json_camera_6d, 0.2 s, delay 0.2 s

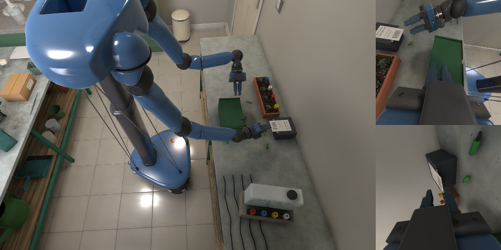R 461 18 1207, 88 -18 45, -30 51 80, 30. L 305 -192 1256, 6 99 11, -100 5 4, 13. Base. Camera 1161, -4 -52 -85
{"right": {"position": [0.461, 0.018, 1.207], "rotation": [0.371, 0.841, -0.394, -0.304, 0.511, 0.804], "gripper": 0.030}, "left": {"position": [0.305, -0.192, 1.256], "rotation": [-0.037, 0.116, -0.993, -0.998, 0.052, 0.043], "gripper": 0.013}, "base": [0.000, 0.000, 0.000]}

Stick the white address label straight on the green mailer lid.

{"right": {"position": [0.487, 0.011, 1.227], "rotation": [0.376, 0.839, -0.393, -0.303, 0.512, 0.804], "gripper": 0.030}, "left": {"position": [0.305, -0.192, 1.256], "rotation": [-0.037, 0.116, -0.993, -0.998, 0.053, 0.043], "gripper": 0.013}, "base": [0.000, 0.000, 0.000]}
